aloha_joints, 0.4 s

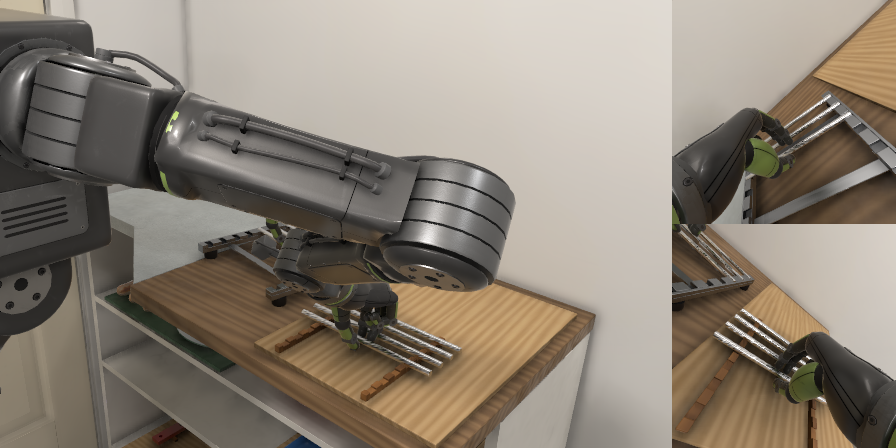R joints 72 66 -115 127 2 -60 99, 413 -252 28, 18 0 -98, 98 -2 18, 13, tips 15 33 124, 24 61 126, 6 61 125, -10 41 66, -22 39 59. L joints 73 25 -99 96 22 -61 84, 555 32 57, 20 -3 -98, -96 17 -20, 17, tips 15 -33 125, 24 -61 125, 7 -70 130, -10 -40 66, -21 -39 60. Torso joints 459. Base. Camera -238 -731 524, 72 59 -37, 65 -76 4
[1.274, 0.444, -1.734, 1.678, 0.385, -1.068, 1.461, 0.18, 0.015, -0.033, 0.125, 0.024, -0.061, 0.125, 0.007, -0.070, 0.130, -0.010, -0.040, 0.066, -0.021, -0.039, 0.060, 1.250, 1.151, -2.003, 2.223, 0.033, -1.046, 1.736, 0.14, 0.015, 0.033, 0.124, 0.024, 0.061, 0.126, 0.006, 0.061, 0.125, -0.010, 0.041, 0.066, -0.022, 0.039, 0.059, 0.459, 0.000, 0.000, 0.000]

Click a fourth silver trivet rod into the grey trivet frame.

[1.297, 0.397, -1.736, 1.542, 0.569, -1.002, 1.335, 0.14, 0.015, -0.033, 0.125, 0.024, -0.062, 0.126, 0.006, -0.061, 0.125, -0.010, -0.040, 0.066, -0.021, -0.039, 0.060, 1.250, 1.149, -2.003, 2.224, 0.034, -1.050, 1.736, 0.14, 0.014, 0.033, 0.124, 0.024, 0.061, 0.126, 0.006, 0.061, 0.125, -0.010, 0.041, 0.066, -0.022, 0.039, 0.059, 0.458, 0.000, 0.000, 0.000]
